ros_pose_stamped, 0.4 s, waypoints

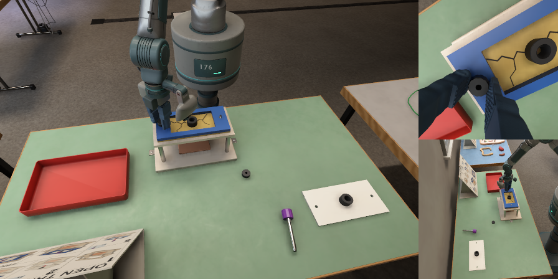R 550 -179 158, 1 0 -100, 62 78 0, 28. Base. Camera 1069 -74 695, -64 5 -77, 7 100 1
pose: {position: {x: 0.5496, y: -0.1789, z: 0.1578}, orientation: {x: 0.328, y: 0.945, z: 0.001, w: 0.003}}
gripper: {position: 0.0277}
base: {forward: 0.0000, left: 0.0000, turn_left: 0.000}

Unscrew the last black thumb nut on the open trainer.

pose: {position: {x: 0.5364, y: -0.1766, z: 0.1575}, orientation: {x: -0.132, y: 0.991, z: -0.001, w: 0.003}}
gripper: {position: 0.0001}
base: {forward: 0.0002, left: 0.0003, turn_left: 0.000}
